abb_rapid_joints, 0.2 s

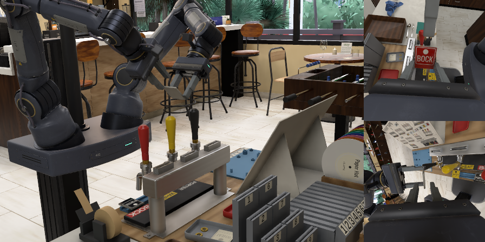R joints -13 19 -3 92 28 67 -1, 457 -45 379, -1 71 -70, 0 -70 -71, 30. L joints 25 32 51 97 -1 53 -70, 458 23 329, 0 -71 -71, -100 0 0, 51. Torso joints 573. Base. Camera 1292 -952 579, -63 74 -25, 77 64 -4
T_ROB_R: MoveAbsJ [-12.7,19.3,-3.0,91.9,28.3,67.1,-1.3], vmax, fine, tool0;
T_ROB_R: g_MoveTo 29.6;
T_ROB_L: MoveAbsJ [25.2,31.7,50.6,97.1,-0.8,52.7,-70.4], vmax, fine, tool0;
T_ROB_L: g_MoveTo 50.9;
Set_torso [572.8];
Set_base [0.0,0.0,0.0];

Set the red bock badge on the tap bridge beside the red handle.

T_ROB_L: MoveAbsJ [24.9,31.8,50.5,97.1,-0.9,52.5,-70.2], vmax, fine, tool0;
T_ROB_L: g_MoveTo 40.9;
Set_base [0.1,0.0,0.0];
